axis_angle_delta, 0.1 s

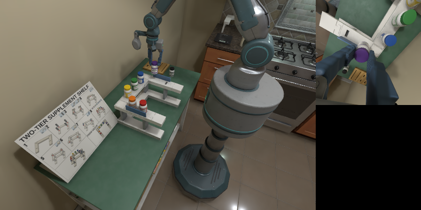R 541 25 284, 1 0 -100, 96 28 1, 34. Base. Camera 124 814 844, 29 -63 -72, -89 -45 4

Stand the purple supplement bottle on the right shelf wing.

position: -0.6 0.1 -2.5; rotation: -0.09 0.45 0.89 0.9; gripper: 2.4
base: 0.0 0.0 0.0
